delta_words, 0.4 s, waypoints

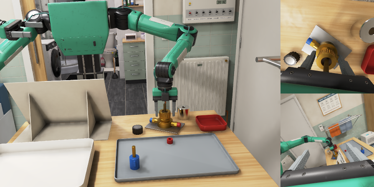R -436 78 1085, 100 7 -5, -6 23 -97, 110. L 95 485 1111, 0 100 -1, 100 0 -5, 67. Base. Camera 551, -1 32 95, 100 4 0

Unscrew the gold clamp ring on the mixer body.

R right 0 tipaway 0 L left 1 up 1 near 5 tipaway 0 B500500500
